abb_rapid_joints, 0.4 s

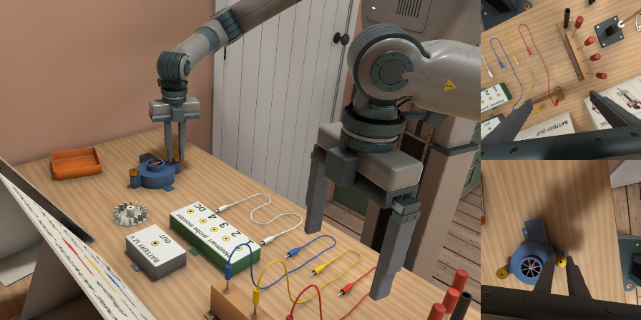R joints 45 39 -66 91 57 -84 -38, 583 -262 854, 0 0 -100, -100 10 0, 23. L joints 50 57 -48 100 70 -99 33, 579 428 1036, 0 0 -100, 0 100 0, 128. Torso joints 887. Base. Camera 915 746 1396, -42 -78 -46, -89 45 5
T_ROB_R: MoveAbsJ [45.4,39.1,-65.6,91.5,56.5,-84.2,-37.9], vmax, fine, tool0;
T_ROB_R: g_MoveTo 23.1;
T_ROB_L: MoveAbsJ [49.7,56.8,-48.2,99.5,70.4,-99.2,33.2], vmax, fine, tool0;
T_ROB_L: g_MoveTo 128.0;
Set_torso [886.6];
Set_base [0.0,0.0,0.0];

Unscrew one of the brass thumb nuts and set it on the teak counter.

T_ROB_R: MoveAbsJ [52.4,40.9,-76.8,91.5,61.6,-78.6,-96.9], vmax, fine, tool0;
T_ROB_R: g_MoveTo 0.0;
T_ROB_L: MoveAbsJ [49.8,56.9,-48.2,99.6,70.5,-99.3,33.3], vmax, fine, tool0;
Set_torso [885.6];
